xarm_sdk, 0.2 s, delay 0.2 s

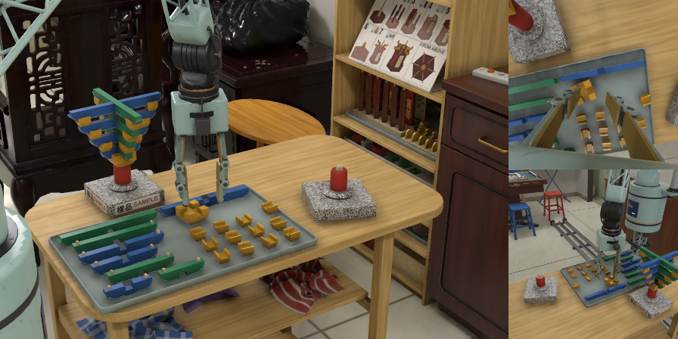R 660 481 77, 0 0 -100, 94 -34 0, 68. Base. Camera -79 -1015 923, 46 78 -43, 86 -51 -1
arm.set_servo_cartesian([660.1, 481.4, 77.3, -180.0, 0.0, 70.3])
arm.set_gripper_position(327)
base.move(0.0, 0.0, 0.0)

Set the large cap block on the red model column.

arm.set_servo_cartesian([652.7, 483.3, 76.2, -180.0, 0.0, 88.5])
